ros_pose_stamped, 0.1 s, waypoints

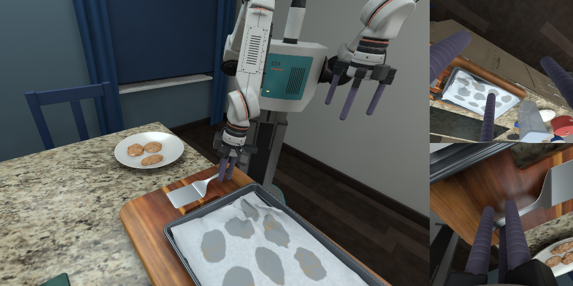R 599 -240 54, 10 -14 -98, 91 -38 15, 20. L 524 97 291, 0 0 -100, 0 100 0, 116. Camera 1158 -252 515, -85 -3 -52, -8 99 7
right_pose: {position: {x: 0.5994, y: -0.2402, z: 0.0535}, orientation: {x: 0.832, y: 0.548, z: 0.003, w: 0.089}}
right_gripper: {position: 0.0204}
left_pose: {position: {x: 0.5245, y: 0.0970, z: 0.2910}, orientation: {x: 0.000, y: -1.000, z: 0.000, w: 0.001}}
left_gripper: {position: 0.1160}

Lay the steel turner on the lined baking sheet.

right_pose: {position: {x: 0.5994, y: -0.2400, z: 0.0686}, orientation: {x: 0.831, y: 0.549, z: 0.004, w: 0.088}}
right_gripper: {position: 0.0000}
left_pose: {position: {x: 0.5247, y: 0.0965, z: 0.2910}, orientation: {x: 0.000, y: -1.000, z: 0.000, w: 0.000}}
